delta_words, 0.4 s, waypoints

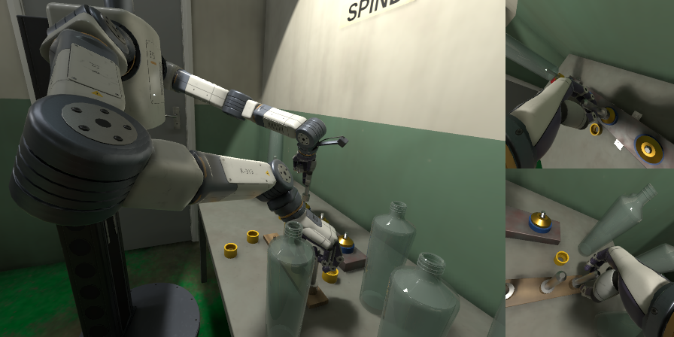R 157 355 433, 4 100 0, 97 -4 -23, 31, tips 15 24 124, 24 69 126, 7 70 125, -10 41 66, -21 39 60. L 213 290 789, 2 100 -1, -14 0 -99, 5, tips 16 -35 124, 24 -59 125, 6 -50 123, -10 -43 56, -22 -42 51. Base. Camera 1166, 1 30 95, 100 -4 0

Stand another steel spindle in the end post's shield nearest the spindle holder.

R right 1 down 1 close 11t500505500i500492499m500495500r500500500l500500500 L down 3 away 1 tipaway 0 close 5t503490497i498509497m500500500r500501500l501500501 B500500500
